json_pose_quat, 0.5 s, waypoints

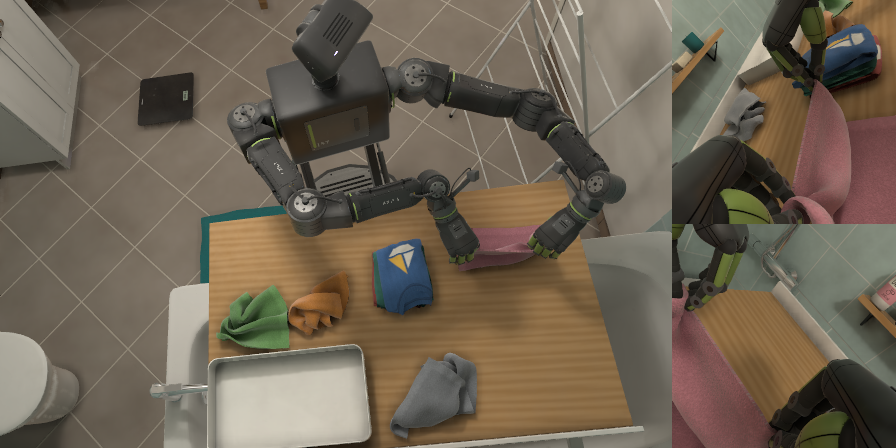R 480 226 968, 16 5 -99, 94 29 16, 0, tips 15 46 124, 22 53 126, 5 44 122, -13 47 122, -28 49 109. L 509 405 968, 4 -10 -99, -40 91 -11, 0, tips 18 -42 123, 20 -59 125, 2 -50 127, -13 -48 122, -27 -49 110. Base. Camera 849 -59 2248, -39 -1 -92, 24 96 -11
{"right": {"position": [0.480, 0.226, 0.968], "rotation": [0.049, 0.592, 0.802, 0.066], "gripper": 0.000, "thumb": [0.015, 0.046, 0.124], "index": [0.022, 0.053, 0.126], "middle": [0.005, 0.044, 0.122], "ring": [-0.013, 0.047, 0.122], "little": [-0.028, 0.049, 0.109]}, "left": {"position": [0.509, 0.405, 0.968], "rotation": [0.007, -0.206, 0.977, -0.053], "gripper": 0.000, "thumb": [0.018, -0.042, 0.123], "index": [0.020, -0.059, 0.125], "middle": [0.002, -0.050, 0.127], "ring": [-0.013, -0.048, 0.122], "little": [-0.027, -0.049, 0.110]}, "base": [0.000, 0.000, 0.000]}

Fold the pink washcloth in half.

{"right": {"position": [0.507, 0.221, 0.932], "rotation": [0.047, 0.598, 0.798, 0.061], "thumb": [0.020, 0.081, 0.102], "index": [0.018, 0.026, 0.113], "middle": [0.005, 0.038, 0.119]}, "left": {"position": [0.536, 0.401, 0.932], "rotation": [0.008, -0.201, 0.979, -0.046], "thumb": [0.021, -0.076, 0.104], "index": [0.020, -0.041, 0.117], "middle": [0.005, -0.036, 0.119]}, "base": [0.000, 0.000, 0.001]}
